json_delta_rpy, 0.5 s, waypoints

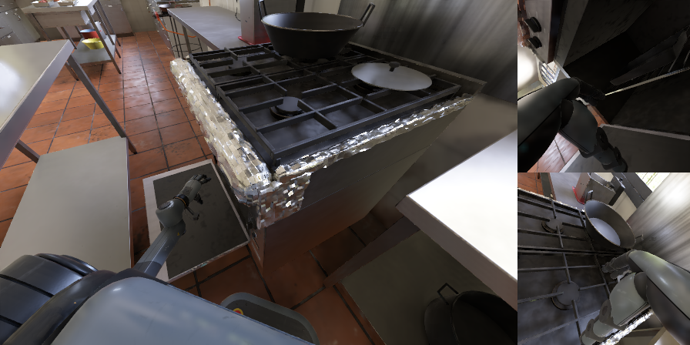R 529 61 1137, 0 0 -100, 100 0 0, 96, tips 17 -13 122, 29 106 124, 6 107 125, -18 107 121. L 530 427 444, 54 1 -84, -84 -5 -54, 96, tips 17 13 122, 29 -106 123, 6 -107 125, -18 -107 121. Camera 125 24 1138, 64 20 -74, 30 -95 0

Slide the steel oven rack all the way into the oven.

{"done": true}
